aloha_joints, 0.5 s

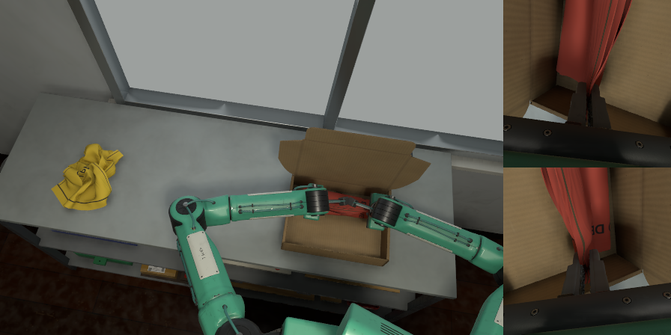R joints 71 33 -85 108 51 -84 -14, 595 -92 103, 38 1 -93, 93 1 38, 7. L joints 71 34 -85 110 52 -84 -14, 591 107 104, 37 0 -93, -93 -1 -37, 4. Torso joints 712. Base. Camera 9 207 1457, 45 8 -89, 18 -98 0
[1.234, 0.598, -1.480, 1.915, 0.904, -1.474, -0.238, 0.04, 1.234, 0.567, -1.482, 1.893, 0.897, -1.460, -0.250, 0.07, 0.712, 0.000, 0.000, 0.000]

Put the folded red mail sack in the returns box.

[1.140, 0.610, -1.505, 1.956, 0.975, -1.487, -0.206, 0.00, 1.151, 0.577, -1.519, 1.930, 0.978, -1.471, -0.215, 0.00, 0.712, 0.000, 0.000, 0.000]
